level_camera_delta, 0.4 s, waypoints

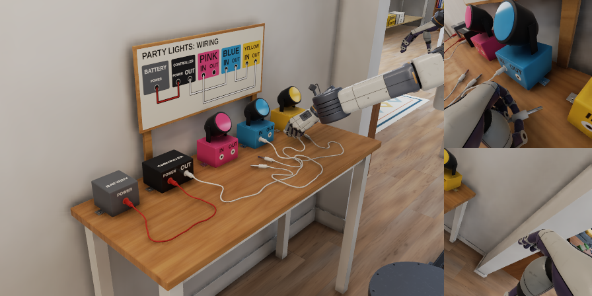R 847 409 1855, 0 100 0, -74 0 67, 96, tips 15 -12 123, 21 106 124, 4 106 125, -13 107 122, -28 104 102. L 294 692 1582, -12 93 35, 92 -3 39, 2, tips 17 -34 106, 18 -57 107, 7 -44 66, -10 -40 59, -21 -40 54. Base. Camera 1519, 0 43 90, 100 -1 0

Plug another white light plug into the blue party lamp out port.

R500500500 L486496473500470500499t501496498i501505497m500499497r499498497l500498498 B500500500
